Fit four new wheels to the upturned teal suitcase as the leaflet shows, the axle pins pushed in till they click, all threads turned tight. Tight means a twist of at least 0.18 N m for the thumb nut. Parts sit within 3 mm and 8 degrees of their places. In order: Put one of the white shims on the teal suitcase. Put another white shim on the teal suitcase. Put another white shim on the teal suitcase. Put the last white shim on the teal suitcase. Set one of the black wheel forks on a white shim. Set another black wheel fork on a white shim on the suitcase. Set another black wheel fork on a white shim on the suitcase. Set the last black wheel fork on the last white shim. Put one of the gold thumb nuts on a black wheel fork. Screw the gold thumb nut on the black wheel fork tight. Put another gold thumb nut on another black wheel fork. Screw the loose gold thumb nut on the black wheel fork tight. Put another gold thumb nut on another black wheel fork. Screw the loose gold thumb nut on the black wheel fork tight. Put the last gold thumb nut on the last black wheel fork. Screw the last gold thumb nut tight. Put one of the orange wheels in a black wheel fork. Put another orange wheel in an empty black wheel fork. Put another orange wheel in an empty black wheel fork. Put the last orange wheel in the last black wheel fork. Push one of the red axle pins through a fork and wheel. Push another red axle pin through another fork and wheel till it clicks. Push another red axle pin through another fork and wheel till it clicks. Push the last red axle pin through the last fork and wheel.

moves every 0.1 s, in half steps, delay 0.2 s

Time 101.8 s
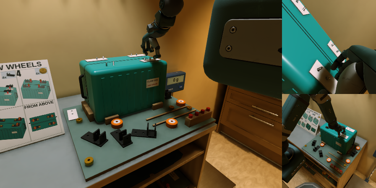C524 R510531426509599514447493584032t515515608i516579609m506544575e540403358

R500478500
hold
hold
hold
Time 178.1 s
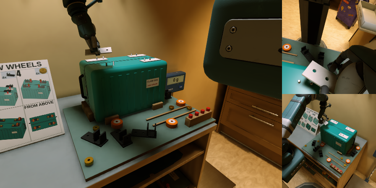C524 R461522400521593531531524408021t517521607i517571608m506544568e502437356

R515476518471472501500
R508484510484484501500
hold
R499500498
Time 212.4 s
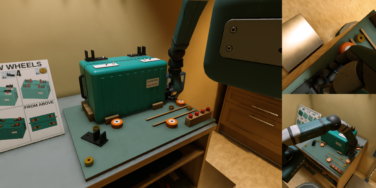C524 R539587450462580547550560438013t515533625i521561626m504562625e550458387

hold
Rt500503499i500497499m500499500
Ri500497500
hold
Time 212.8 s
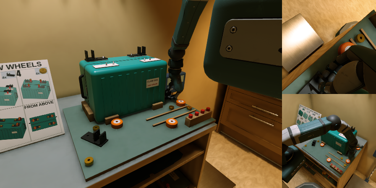C524 R539587450462580547550560438011t515535624i521560625m504562625e550458387

hold
R500488500
R500478500
R500466500
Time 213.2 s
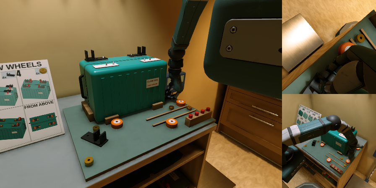C524 R539587450462580547550560438008t515536624i521558625m504560625e550458387

R500460500
R504446501500498500500
R510432499
R516416499500496500500
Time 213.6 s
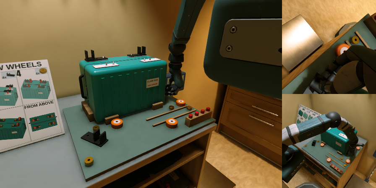C524 R540578450462580547551560438007t515537624i521558625m504560625e550450386

R522406497500492500500
R523400494502486499500
R524400490502480499500
R519398487502474499500
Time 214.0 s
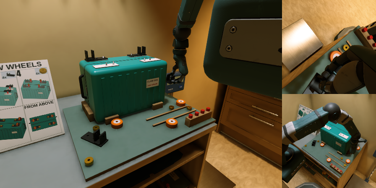C524 R544559449459579545554561442007t515537624i521558625m504560625e554433382

R514396487500468500500
R505398484500458500500
R496404482502450499500
R482424479500446500500
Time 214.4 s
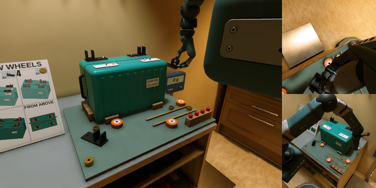C524 R547537446450579535566561457007t515537624i521558625m504560625e557416373

R471442476499442498500
R461460477499440498500
R457472479497440499500
R455480479497440499500
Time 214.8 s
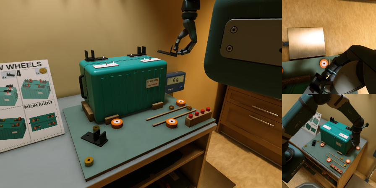C524 R541524440440579512579561488007t515537624i521558625m504560625e556407366

R454486482497440499500
R454490482497444499500
R454492484500448500500
R461494486500454500500
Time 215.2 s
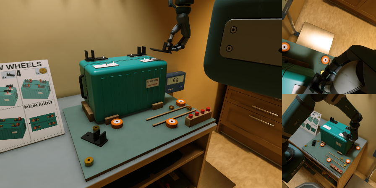C524 R531521434442580485577560521007t515537624i521558625m504560625e552406365

R469496489498460501500
R481498494498476501500
R493500498
hold
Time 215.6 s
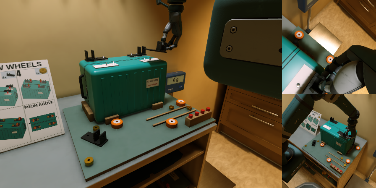C524 R525520431448580469569560541007t515537624i521558625m504560625e549406364

hold
R485514524498506501500
R472528541497510499500
R476532536497508499500
